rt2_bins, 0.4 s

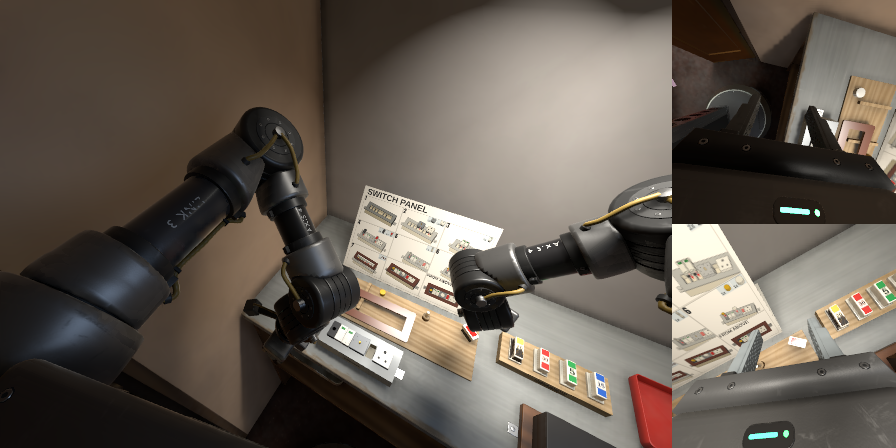R 551 -245 190, 58 -34 -74, -50 -86 0, 64. L 331 206 184, 9 34 -94, 97 -24 0, 64. Base. Camera 129 23 793, 68 20 -70, 28 -96 0

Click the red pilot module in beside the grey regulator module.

0 128 121 82 126 123 74 107 128 128 128 128 128 128 107 128 128 128
